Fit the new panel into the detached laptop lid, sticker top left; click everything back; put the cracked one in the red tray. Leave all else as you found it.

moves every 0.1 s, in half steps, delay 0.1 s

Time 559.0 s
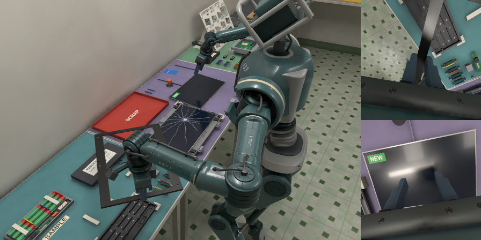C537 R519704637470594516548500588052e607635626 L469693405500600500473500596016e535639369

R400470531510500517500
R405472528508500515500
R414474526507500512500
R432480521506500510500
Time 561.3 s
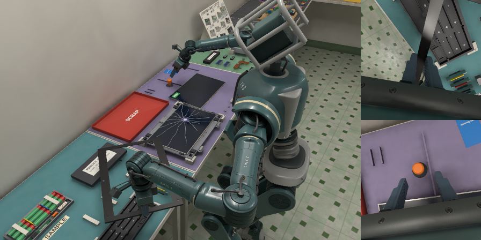C537 R489715646456587524548500588052e587655625 L469713405500600500473500596016e535660369

hold
hold
hold
R491516502
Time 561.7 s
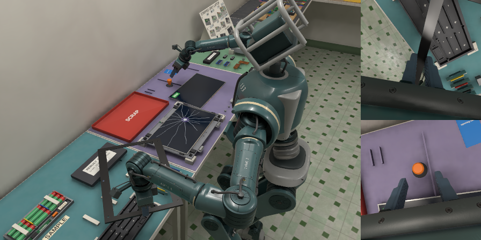C537 R490715646456587524548500588052e587654625 L469713405500600500473500596016e535659369

R482532503
R475546508
R473552509
R475548510
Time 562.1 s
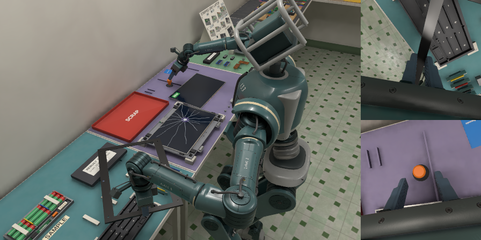C537 R485722647456587524548500588052e581658623 L469713405500600500473500596016e535659369

R479540509
R486528506
R491520504
R495510503
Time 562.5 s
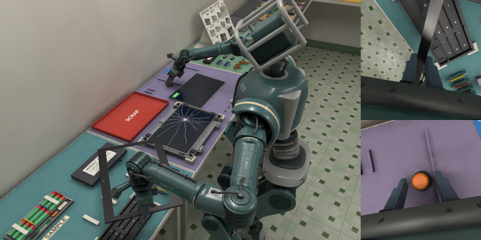C537 R481730649456587524548500588052e576662621 L469713405500600500473500596016e535659369

hold
hold
R500500500500500500460
R500500500500500500460
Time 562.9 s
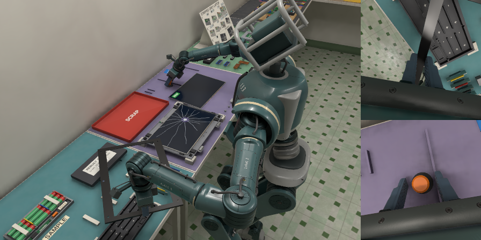C537 R481731649456587524548500588052e576662621 L469713405500600500473500596016e535659369

R500500500500500500460
R500500500500500500461
hold
hold
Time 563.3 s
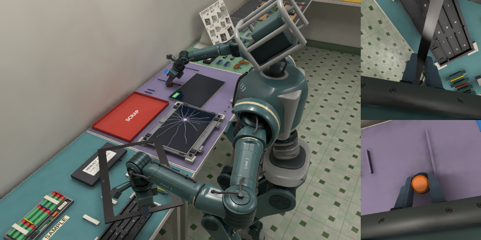C537 R481731649456587524548500588027e576662621 L469713405500600500473500596016e535659369

hold
hold
R500490500
R501476498
R503460490
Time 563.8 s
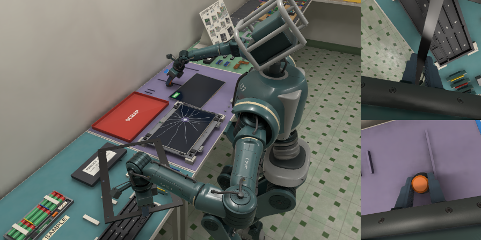C537 R481728649456587524548500588026e576661621 L469713405500600500473500596016e535659369

R506450477
R515450454
R519456431
R525468416
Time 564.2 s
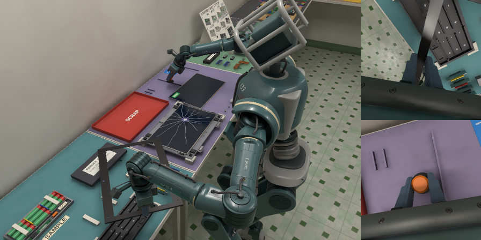C537 R484718640456587524548500588026e582656623 L469713405500600500473500596016e535659369

R528478406
R530482400
R528482400e510486503
R528482400e502484501 Le500502500
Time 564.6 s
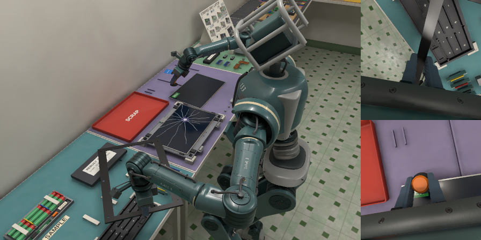C537 R490714619456587524548500588026e586653624 L469713405500600500473500596016e535658369

R528484398
R530484398500500500500
R530480400 L499498502
R530482398
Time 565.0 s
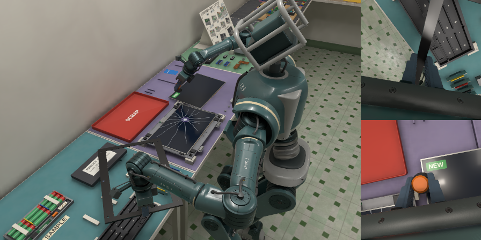C537 R497710598456586525548500588026e584651624 L469713405500600500473500596016e535659369

R529482394
R529480394
R529482396e444480478
R528482398
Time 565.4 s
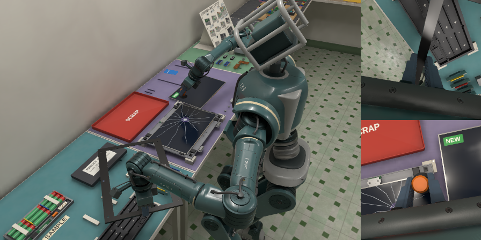C537 R504706575456586525548500588026e574648620 L469713405500600500473500596016e535660369

R530482398
R530482398498500499500
R530482398
R531480396
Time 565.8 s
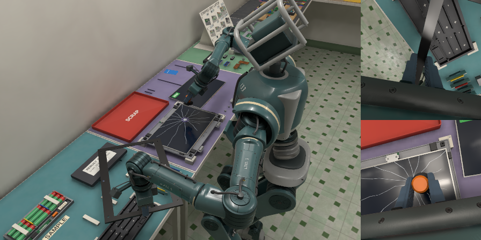C537 R511702554456586524548500588026e559645611 L469713405500600500473500596016e535660369

R531480396
R528484406
R524488421
R517490447
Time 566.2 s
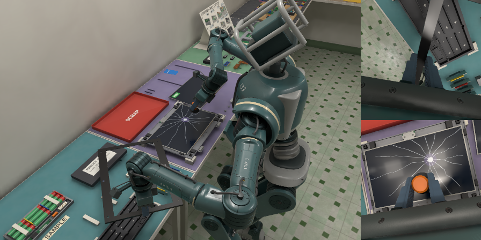C537 R517699535456586525548499588026e543641596 L469713405500600500473500596016e535660369

R509494467
R504498485
hold
hold
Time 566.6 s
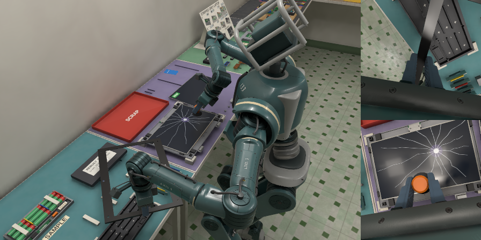C537 R518698530456587525548500588026e540641592 L469713405500600500473500596016e535660369

hold
R493510504
R483524510
R469544521498500501500
R460560526
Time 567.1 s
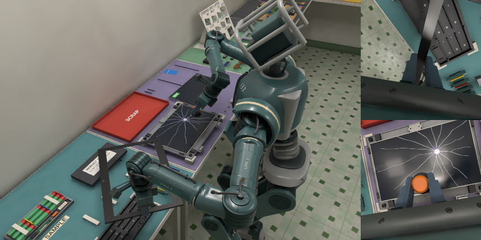C537 R515701532456587524548500588026e541644594 L469713405500600500473500596016e535660369

R454568531
R452570530499498502500
R460564526
R472554519
